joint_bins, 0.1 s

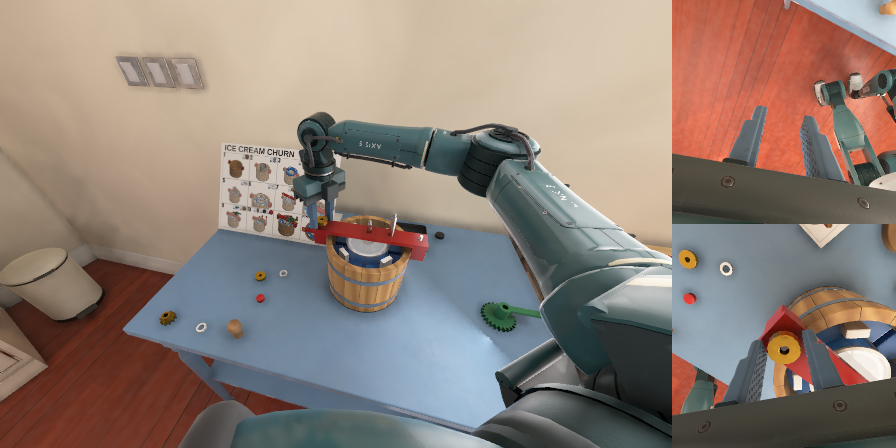R joints 92 33 -91 78 -88 91 -153, 546 -181 205, 0 0 -100, 30 -95 -1, 36. L joints 122 69 -101 111 107 -104 16, 387 331 331, 0 0 -100, -44 -90 0, 34. Torso joints 363. Base. Head -23 39. Camera 108 -33 562, 72 -30 -63, -39 -92 0

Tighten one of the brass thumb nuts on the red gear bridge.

128 128 128 128 128 128 122 43 128 128 128 128 128 128 128 79 128 128 128 128 128 128
